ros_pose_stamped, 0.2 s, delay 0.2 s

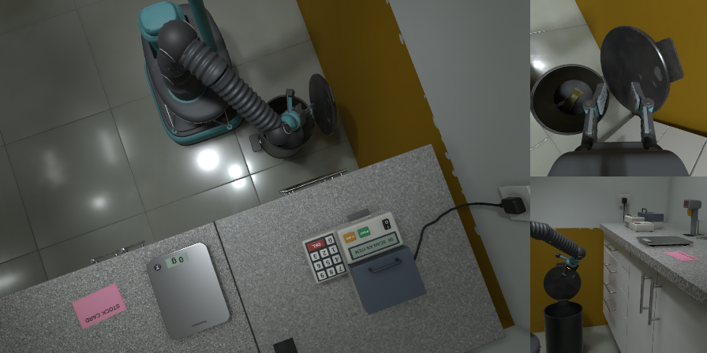R 387 409 573, -35 62 -70, 41 78 48, 40. Camera 634 150 1733, -5 3 -100, 34 94 1
pose: {position: {x: 0.3867, y: 0.4088, z: 0.5726}, orientation: {x: -0.146, y: -0.911, z: -0.301, w: 0.242}}
gripper: {position: 0.0405}

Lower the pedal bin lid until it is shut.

pose: {position: {x: 0.3930, y: 0.4495, z: 0.6403}, orientation: {x: -0.012, y: -0.929, z: -0.320, w: 0.184}}
